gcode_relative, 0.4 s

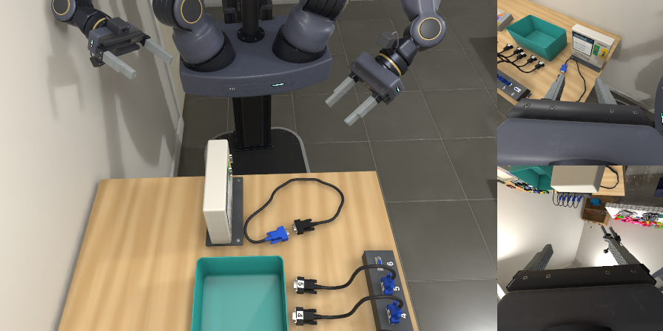R 363 -252 1130, 63 73 -27, -77 54 -34, 110. L 475 149 1049, 33 -76 -55, -92 -39 -2, 58. Camera 1044 -85 1632, -61 3 -79, 10 99 -4

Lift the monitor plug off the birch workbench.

T2 G91 G1 X69.7 Y-39.7 Z-68.2 A8.7 B4.1 C-3.9 S57.8
